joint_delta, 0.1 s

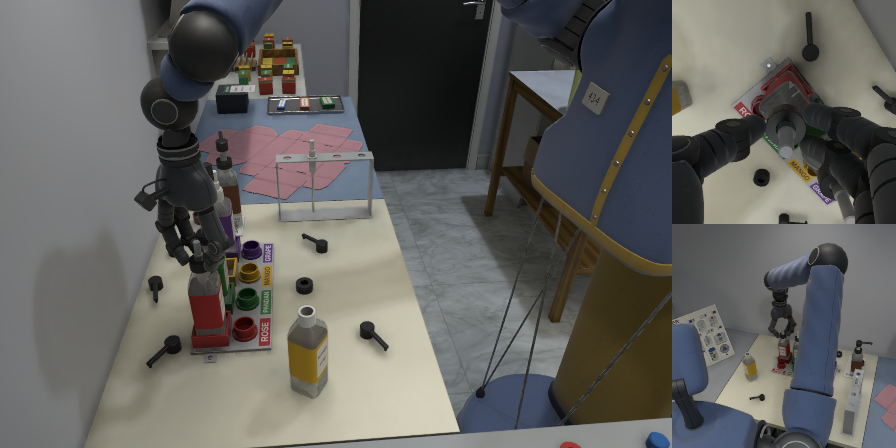R joints 123 6 -143 84 -43 38 -138, 887 -33 195, -1 2 -100, 60 -80 -2, 30, tips 0 -27 176, 15 26 178, -15 25 178. Torso joints 689. Base. Camera 848 684 710, -22 -80 -55, -96 26 0

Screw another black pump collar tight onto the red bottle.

R486516533496459483637482t500509497i500494498m500493498 B500500500
